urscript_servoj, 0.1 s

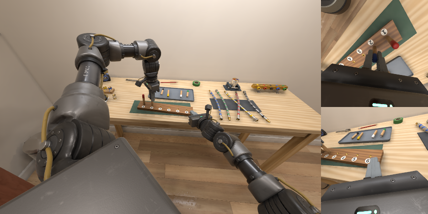R joints 60 -21 -80 49 -10 -14 -122, 593 353 33, 45 83 -33, 88 -47 0, 0. L joints 122 66 -129 89 -81 13 98, 462 570 78, -1 0 -100, 21 98 0, 13. Torso joints 649. Camera 103 64 535, 49 58 -65, 76 -64 0
servoj([1.0461, -0.3649, -1.3902, 0.8497, -0.1690, -0.2415, -2.1324]) # right
rq_move(255) # right
servoj([2.1270, 1.1461, -2.2573, 1.5490, -1.4126, 0.2265, 1.7054]) # left
rq_move(225) # left
set_torso([0.649])

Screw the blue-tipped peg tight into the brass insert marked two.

servoj([1.0474, -0.3724, -1.3918, 0.8269, -0.1828, -0.2378, -2.1301]) # right
servoj([2.1517, 1.1317, -2.3123, 1.5388, -1.3797, 0.2542, 1.2141]) # left
rq_move(236) # left
